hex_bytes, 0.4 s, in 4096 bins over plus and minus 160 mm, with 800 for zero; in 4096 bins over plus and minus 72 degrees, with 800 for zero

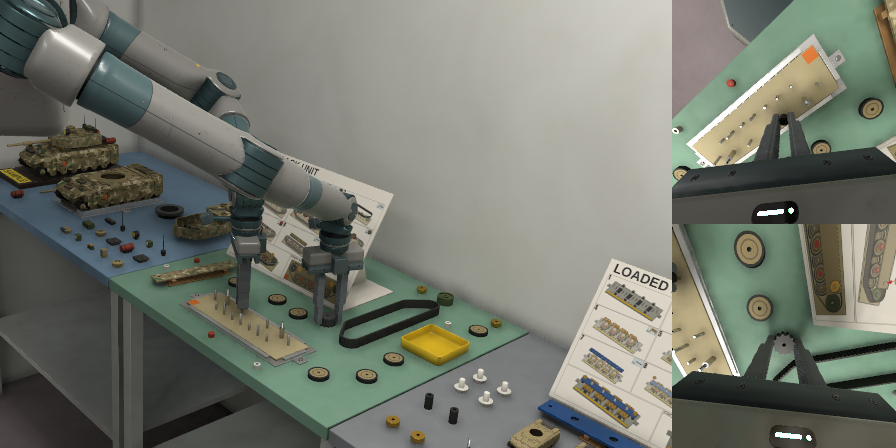R 51 839 1674, 0 100 0, 92 0 40, 37. L -143 819 1679, 0 100 0, -24 0 97, 15. Base. Camera 1658, 3 35 94, 100 -8 0

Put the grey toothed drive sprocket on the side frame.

800800800800800800C9A8027FE85B8008047FFCE2800800800
